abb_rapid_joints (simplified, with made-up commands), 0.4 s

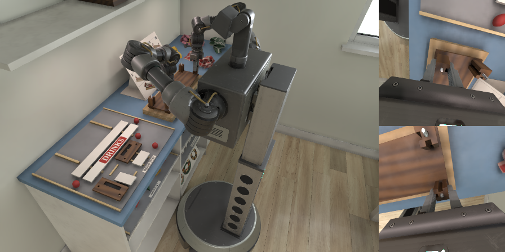R joints 118 61 -132 102 -70 9 -59, 465 -494 108, 0 0 -100, 10 -99 0, 29. L joints 105 -13 -109 94 -66 13 113, 424 -79 107, 1 0 -100, 100 10 1, 29. Torso joints 726. Base. Camera -195 870 948, 34 -66 -67, -88 -48 3
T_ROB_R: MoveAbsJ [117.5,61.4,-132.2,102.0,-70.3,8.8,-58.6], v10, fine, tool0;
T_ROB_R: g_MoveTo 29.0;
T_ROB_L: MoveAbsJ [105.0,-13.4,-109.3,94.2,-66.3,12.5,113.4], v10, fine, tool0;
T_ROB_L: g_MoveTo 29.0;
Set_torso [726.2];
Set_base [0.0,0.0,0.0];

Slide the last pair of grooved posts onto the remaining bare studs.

T_ROB_R: MoveAbsJ [115.4,61.7,-131.1,101.7,-69.8,7.8,-58.9], v30, fine, tool0;
T_ROB_R: g_MoveTo 44.0;
T_ROB_L: MoveAbsJ [103.9,-13.6,-110.0,93.9,-65.9,11.6,113.3], v30, fine, tool0;
T_ROB_L: g_MoveTo 44.0;
Set_torso [725.0];
